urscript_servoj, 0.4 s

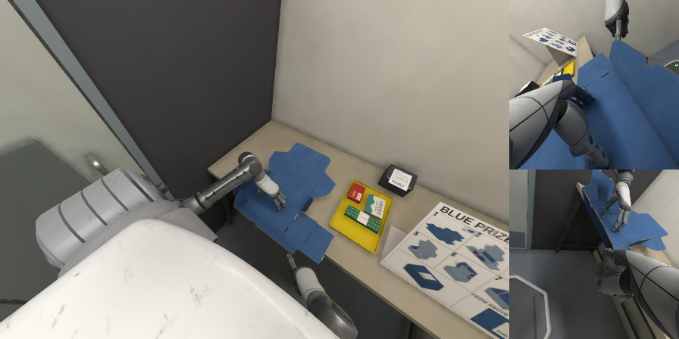R joints 7 34 -83 129 -14 -70 46, 259 -22 783, -4 -4 -100, 71 70 -5, 0, tips 29 91 94, 29 157 102, 6 43 70, -11 41 64. L joints 3 28 -10 112 63 -86 -58, 461 250 796, 2 -3 -100, -14 99 -3, 104, tips 9 9 132, 25 -112 135, 6 -113 135, -11 -113 132. Torso joints 812. Base. Head 39 50. Camera 109 49 1506, 50 41 -76, 63 -78 0
servoj([0.1211, 0.5987, -1.4555, 2.2434, -0.2357, -1.2273, 0.8045]) # right
rq_move(255) # right
set_thumb([0.029, 0.091, 0.094]) # right
set_index([0.029, 0.157, 0.102]) # right
set_middle([0.006, 0.043, 0.070]) # right
set_ring([-0.011, 0.041, 0.064]) # right
servoj([0.0491, 0.4895, -0.1748, 1.9485, 1.0936, -1.5067, -1.0140]) # left
rq_move(0) # left
set_thumb([0.009, 0.009, 0.132]) # left
set_index([0.025, -0.112, 0.135]) # left
set_middle([0.006, -0.113, 0.135]) # left
set_ring([-0.011, -0.113, 0.132]) # left
set_torso([0.812])
set_base([0.000, 0.000, 0.0000])
set_head([0.6821, 0.8696])

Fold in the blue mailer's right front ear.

servoj([0.3151, 0.6558, -1.4163, 2.2854, 0.0315, -1.1896, 0.6970]) # right
set_thumb([0.028, 0.090, 0.095]) # right
set_index([0.029, 0.161, 0.097]) # right
set_middle([0.006, 0.043, 0.069]) # right
servoj([0.0503, 0.4842, -0.1865, 1.9274, 1.0792, -1.5021, -1.0145]) # left
rq_move(1) # left
set_thumb([0.010, 0.005, 0.134]) # left
set_middle([0.005, -0.116, 0.136]) # left
set_ring([-0.011, -0.112, 0.132]) # left
set_base([0.000, 0.000, 0.0003])
